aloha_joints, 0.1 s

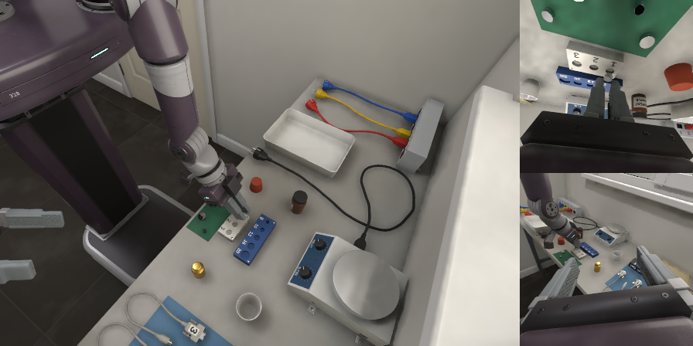R joints 60 55 33 115 -94 -76 134, 337 -234 245, 75 63 -19, 65 -67 37, 94. L joints -23 56 49 68 35 -28 -7, 498 66 49, 55 6 -83, -9 100 1, 12. Torso joints 826. Camera 686 -209 652, -28 53 -80, 85 53 5
[-0.405, 0.985, 0.863, 1.181, 0.603, -0.495, -0.128, 0.13, 1.045, 0.962, 0.580, 2.012, -1.649, -1.329, 2.335, 1.00, 0.826]

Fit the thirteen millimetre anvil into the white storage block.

[-0.401, 0.993, 0.854, 1.175, 0.616, -0.489, -0.135, 0.00, 1.046, 0.962, 0.580, 2.012, -1.651, -1.329, 2.335, 1.00, 0.826]
